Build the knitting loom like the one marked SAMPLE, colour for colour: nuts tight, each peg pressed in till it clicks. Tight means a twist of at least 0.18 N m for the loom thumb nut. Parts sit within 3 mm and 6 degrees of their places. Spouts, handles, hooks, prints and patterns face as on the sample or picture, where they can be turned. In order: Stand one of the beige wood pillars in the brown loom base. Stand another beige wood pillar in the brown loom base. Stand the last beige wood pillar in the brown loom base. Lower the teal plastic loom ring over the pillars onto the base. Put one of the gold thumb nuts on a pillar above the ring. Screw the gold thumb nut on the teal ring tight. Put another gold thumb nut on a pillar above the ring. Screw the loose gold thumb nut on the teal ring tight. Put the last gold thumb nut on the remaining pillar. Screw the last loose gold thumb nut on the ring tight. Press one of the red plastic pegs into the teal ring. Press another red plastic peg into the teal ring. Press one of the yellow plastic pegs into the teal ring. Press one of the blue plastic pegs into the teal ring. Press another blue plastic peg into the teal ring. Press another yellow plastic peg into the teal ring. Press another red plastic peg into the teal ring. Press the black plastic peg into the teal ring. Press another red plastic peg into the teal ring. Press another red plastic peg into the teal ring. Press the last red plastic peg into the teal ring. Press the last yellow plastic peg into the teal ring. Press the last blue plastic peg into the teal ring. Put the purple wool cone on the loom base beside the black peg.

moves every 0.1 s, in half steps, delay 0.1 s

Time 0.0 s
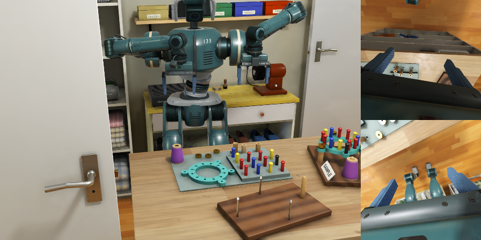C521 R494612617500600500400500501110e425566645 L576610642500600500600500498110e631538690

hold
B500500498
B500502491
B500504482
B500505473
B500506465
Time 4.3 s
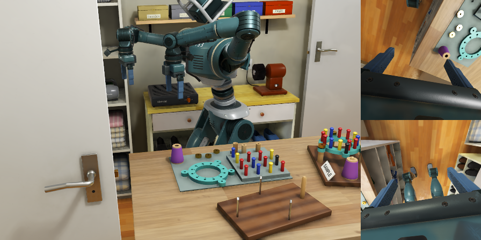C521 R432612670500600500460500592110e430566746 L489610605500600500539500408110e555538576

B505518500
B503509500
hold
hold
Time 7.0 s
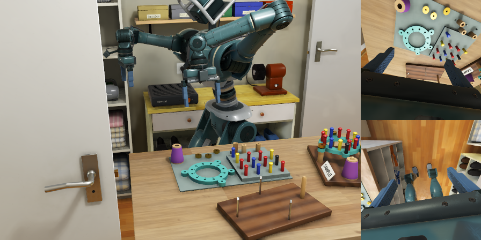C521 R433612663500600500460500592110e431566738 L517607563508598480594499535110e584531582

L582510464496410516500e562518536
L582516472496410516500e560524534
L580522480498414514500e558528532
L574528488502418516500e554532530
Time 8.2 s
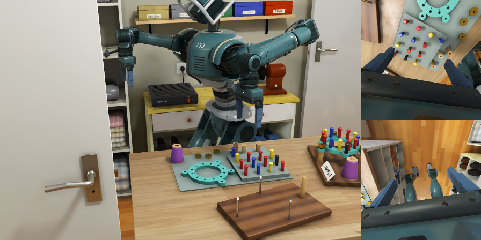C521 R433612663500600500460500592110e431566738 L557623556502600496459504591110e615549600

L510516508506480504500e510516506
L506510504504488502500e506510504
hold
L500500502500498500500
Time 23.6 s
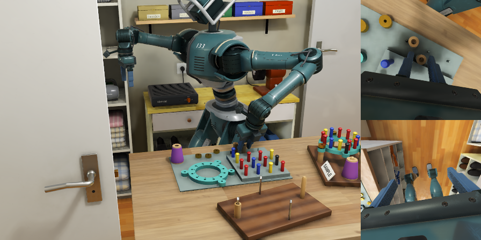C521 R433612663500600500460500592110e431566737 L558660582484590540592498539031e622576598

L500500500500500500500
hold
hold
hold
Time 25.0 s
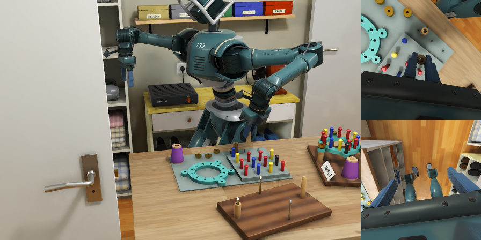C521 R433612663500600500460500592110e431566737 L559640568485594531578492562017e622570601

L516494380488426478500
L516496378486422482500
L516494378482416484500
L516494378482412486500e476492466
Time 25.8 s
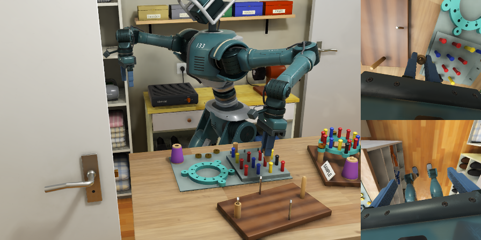C521 R433612663500600500460500592110e431566738 L565637521489599496478502598017e612567585

L516492378480414510500e468512462
L516492378480418514500e464520458
L516492378480424516500e458526454
L516492380480430518500
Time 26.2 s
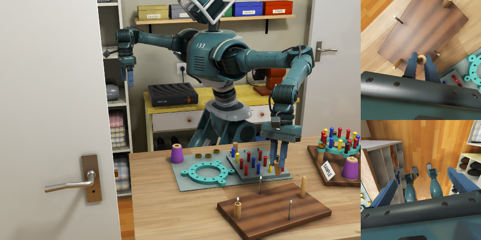C521 R433612663500600500460500592110e431566738 L568635493492596473421510560017e605569577

L516492384482440518500
L514496396484450516500
L510510428488464512500
L506522460492480506500
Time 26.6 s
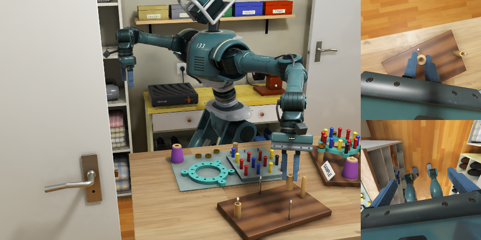C521 R433612663500600500460500592110e431566738 L571634471494591460403504523017e594575567

L504518484496492502500
hold
hold
hold
L500508500
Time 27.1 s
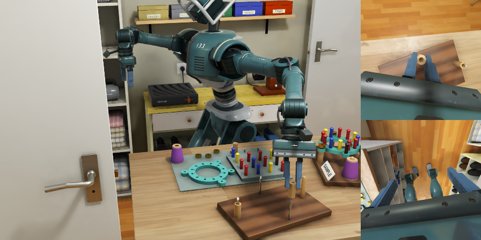C521 R433612663500600500460500592110e431566738 L571637468495590457401502517017e590577564

L500514500
L500518500
L500520500
L500532500
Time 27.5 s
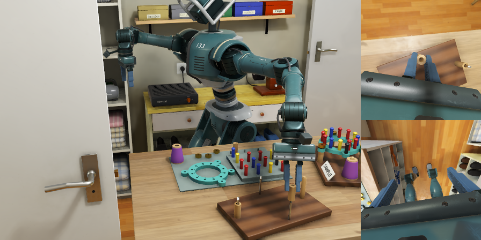C521 R433612663500600500460500592110e431566737 L572640468495590457401502517017e589577564

L500542500
L500554500
L500558500
L500554500
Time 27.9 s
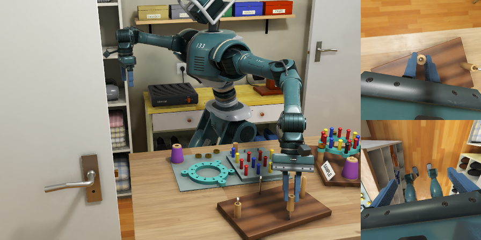C521 R433612663500600500460500592110e431566737 L572649468495590457402502517017e587579563

L500542500
L500522500
hold
L500500500
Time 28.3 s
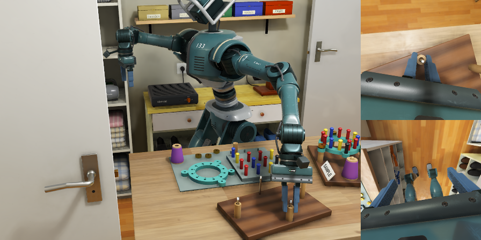C521 R433612663500600500460500592110e431566737 L572657468495590457402502517017e584581561

hold
L500500500500500500510
hold
hold
hold
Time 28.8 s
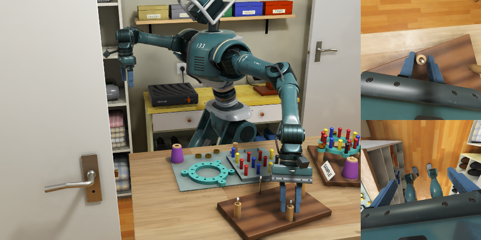C521 R433612663500600500460500592110e431566737 L572657468495590457402502517027e584581561

L500496500
L500482500
L500464504500500500504
L496442518504502498500
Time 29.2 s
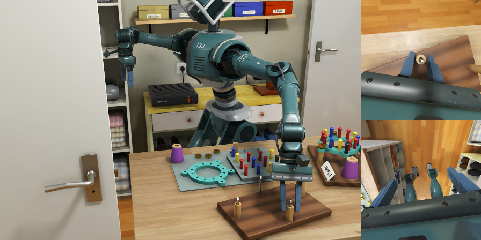C521 R433612663500600500460500592110e431566737 L572654468495590457402503517028e585580562

L494430536510502496500
L488444566514504494500e552474532
L484470592518506494500e554470536
L480490608520506494500e550468538
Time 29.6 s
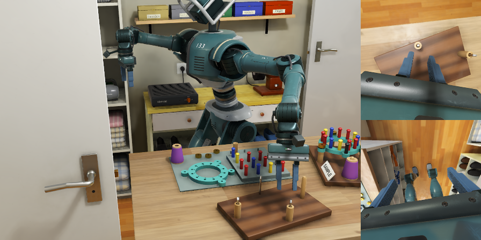C521 R433612663500600500460500592110e431566737 L570642478497593464402504519031e593575566

L480502612522506492500e540468536
L478506616522506492500e534470534
L478508614522506494500e528476530
L478508614522506494500
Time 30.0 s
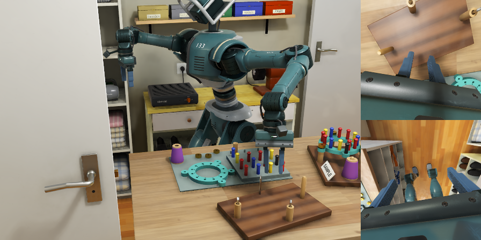C521 R433612663500600500460500592110e431566737 L566642500501597477403507524031e602568574

L478508616524506494500
L478506616524506494500
L478506616524506494500e516484522
L478506616524506496500e514488520
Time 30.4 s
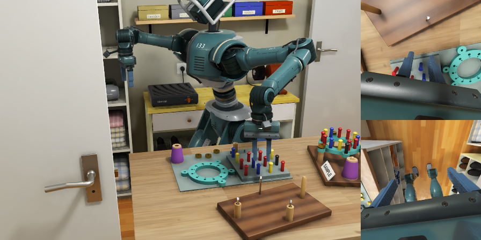C521 R433612663500600500460500592110e431566737 L562643524505600491405507529031e607563580

L480508616524506496500e512488518
L480506614522506496500e506488514
L478506616522504494500e504490510
L478504616524504494500e502494506
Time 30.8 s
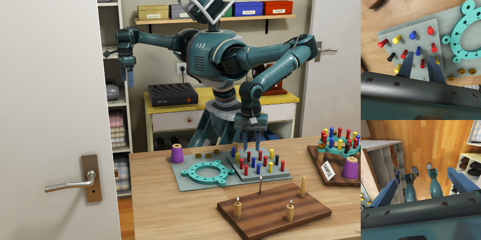C521 R433612663500600500460500592110e431566737 L558643545508600504406506533031e610560584

L478504614524506496500e502496504
L480504612522506496500e500496500
L480506612522506496500e496500494
L480516602522504496500
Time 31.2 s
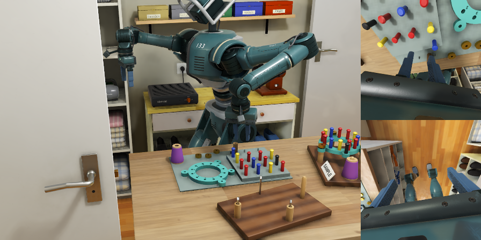C521 R433612663500600500460500592110e431566737 L554644568512597519407504538031e610559585

L484528584520504498500
L490534552
L496534524
L498522506502500500500
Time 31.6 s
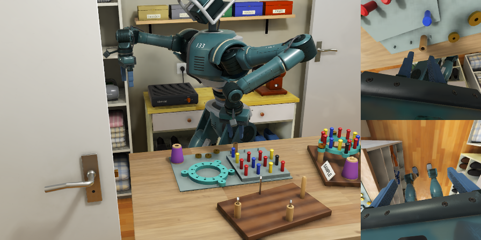C521 R433612663500600500460500592110e431566737 L551650586515594530409501541031e607560582

hold
hold
hold
L500518498
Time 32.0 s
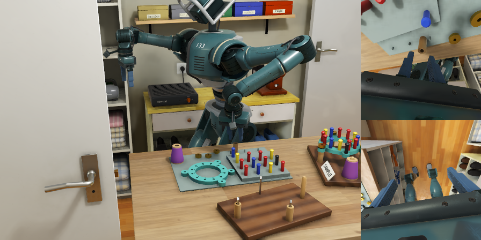C521 R433612663500600500460500592110e431566737 L551652587515594531409501541031e606561580

L500534498
L500542500
L500538500
L500524500
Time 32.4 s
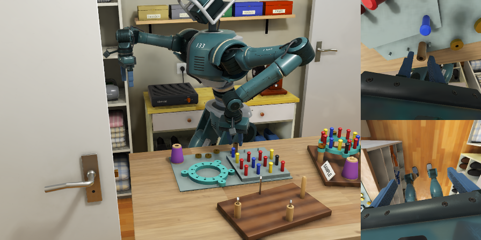C521 R433612663500600500460500592110e431566738 L551659587515594531409501541031e604562577

hold
hold
L500498500500500500469
hold
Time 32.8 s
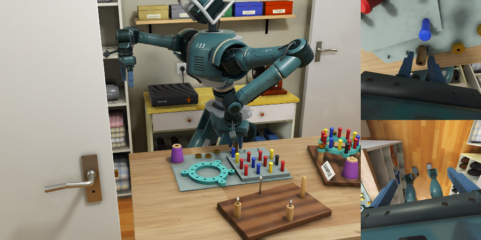C521 R433612663500600500460500592110e431566738 L551660587515594531409501541031e602563576

hold
hold
hold
hold
L500482500
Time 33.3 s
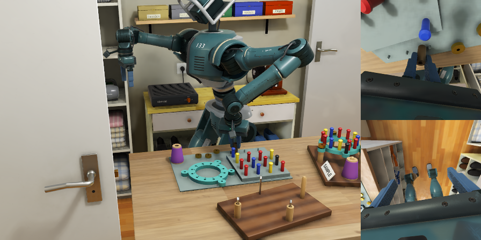C521 R433612663500600500460500592110e431566738 L551660587515594531409501541017e602563576

L500462498e518492520
L500436486500504500500e528488530
L504424470500506500500e526488532
L506432440500510500500e518492520
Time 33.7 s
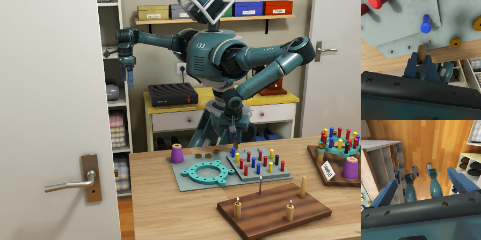C521 R433612663500600500460500592110e431566737 L551653585515594531409501542017e606562579

L508450412500514500500e502504500
L510470396500516500500
L510482392500516500500
L512486390498516500500
